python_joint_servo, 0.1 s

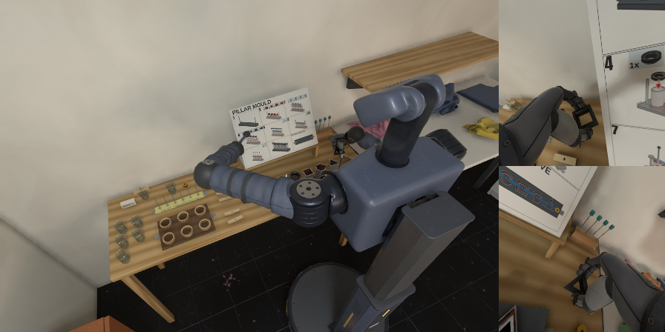R joints 14 29 -22 105 9 -77 41, 538 -264 82, 0 0 -100, 97 -26 0, 35, tips 15 22 124, 25 72 125, 5 72 125, -10 41 57, -22 41 52. L joints 85 44 -114 82 40 -44 107, 677 285 140, 19 -21 -96, -86 -51 -6, 40, tips 15 -21 124, 23 -76 125, 6 -76 125, -10 -40 59, -21 -40 54. Torso joints 793. Base. Camera -286 486 1097, 66 -20 -72, -37 -93 -8
right.servo_j([0.236, 0.506, -0.376, 1.826, 0.151, -1.339, 0.717])
right.gripper.move(0.035)
right.move_thumb(0.015, 0.022, 0.124)
right.move_index(0.025, 0.072, 0.125)
right.move_middle(0.005, 0.072, 0.125)
right.move_ring(-0.010, 0.041, 0.057)
right.move_little(-0.022, 0.041, 0.052)
left.servo_j([1.479, 0.773, -1.987, 1.439, 0.696, -0.763, 1.861])
left.gripper.move(0.040)
left.move_thumb(0.015, -0.021, 0.124)
left.move_index(0.023, -0.076, 0.125)
left.move_middle(0.006, -0.076, 0.125)
left.move_ring(-0.010, -0.040, 0.059)
left.move_little(-0.021, -0.040, 0.054)
torso.move(0.793)
base.move(0.000, 0.000, 0.000)

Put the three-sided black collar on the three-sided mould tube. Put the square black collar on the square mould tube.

right.servo_j([0.263, 0.514, -0.365, 1.872, 0.178, -1.409, 0.708])
right.gripper.move(0.020)
right.move_thumb(0.016, 0.031, 0.123)
right.move_index(0.023, 0.065, 0.124)
right.move_middle(0.006, 0.067, 0.124)
right.move_ring(-0.011, 0.042, 0.056)
right.move_little(-0.021, 0.041, 0.051)
left.servo_j([1.603, 0.866, -2.006, 1.661, 0.726, -0.873, 1.856])
left.gripper.move(0.026)
left.move_thumb(0.017, -0.043, 0.119)
left.move_index(0.023, -0.065, 0.123)
left.move_middle(0.006, -0.066, 0.122)
left.move_ring(-0.010, -0.041, 0.058)
left.move_little(-0.021, -0.041, 0.052)
torso.move(0.787)
